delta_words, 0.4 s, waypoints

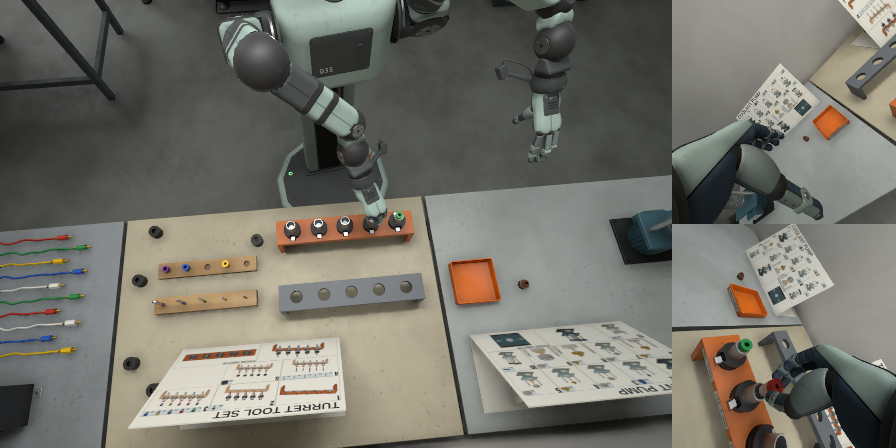R 93 911 357, 0 100 0, 49 0 -87, 12, tips 12 26 104, 20 52 105, 6 51 105, -8 36 46. L 414 733 462, 0 100 0, -23 0 97, 81, tips 13 10 103, 18 -89 104, 3 -89 105, -11 -90 102. Base. Camera 1087, 0 94 34, 100 0 0

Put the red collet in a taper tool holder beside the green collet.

R left 1 down 10 away 1 tipnear 2 close 12t501510497i499494498m500494497r500500500 L right 0 B500500500
